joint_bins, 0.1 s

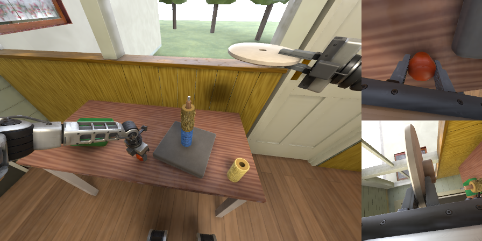R joints 67 84 -63 111 -13 20 13, 510 -260 491, 70 72 0, 0 0 -100, 14. L joints 66 43 -104 86 -108 60 22, 431 232 23, 0 0 -100, -48 -88 0, 44. Torso joints 425. Base. Head 3 44. Camera 122 5 602, 71 4 -70, 6 -100 0

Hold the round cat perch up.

128 128 128 128 127 128 129 0 128 127 128 127 128 128 127 80 128 128 128 128 128 128
